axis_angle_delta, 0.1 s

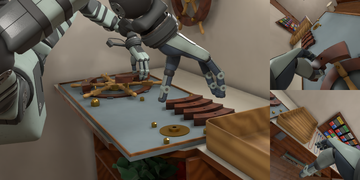R 441 -410 241, 0 1 -100, 100 7 0, 81, tips 13 -10 103, 18 89 104, 3 90 105, -11 90 102. L 457 382 88, -5 -2 -100, -45 89 0, 28, tips 13 -17 105, 19 -58 105, 5 -58 105, -8 -35 48. Base. Camera 267 -1052 438, 11 96 -27, 99 -14 -7

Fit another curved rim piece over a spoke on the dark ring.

right position: 0.0 0.0 0.0; rotation: 0.94 0.35 0.05 0.1
left position: -1.7 1.0 -1.5; rotation: -0.12 0.99 0.03 0.8; gripper: 1.4; thumb: 0.1 -2.0 -0.5; index: -0.1 0.8 -0.2; middle: 0.0 1.1 -0.4; ring: 0.0 0.0 0.0
base: 0.0 0.0 0.0
